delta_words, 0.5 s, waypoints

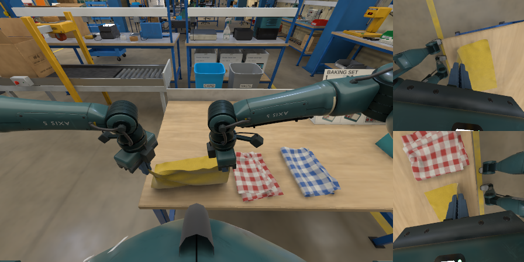R 92 409 268, 17 99 1, 3 1 -100, 2. L -160 409 259, 1 100 0, 42 0 91, 3. Base. Head 0 43. Camera 557, 0 68 73, 100 0 0

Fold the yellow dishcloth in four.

R down 7 near 7 tipaway 0 close 2 L right 1 down 6 near 7 tipaway 0 close 3 B500500500 E500500
